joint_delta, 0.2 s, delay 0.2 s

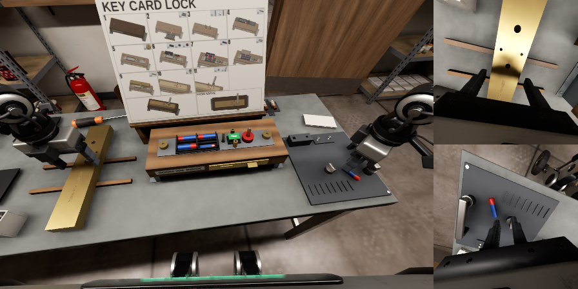R joints 61 83 -76 116 -99 78 -6, 347 -376 62, 0 1 -100, -64 77 1, 24. L joints 83 79 -100 110 -97 75 38, 369 380 57, 0 0 -100, 10 -99 0, 80. Torso joints 391. Base. Head -1 53. Camera 114 -2 468, 60 -1 -80, -2 -100 0

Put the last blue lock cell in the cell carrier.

R471523488450501451481500 B500500500
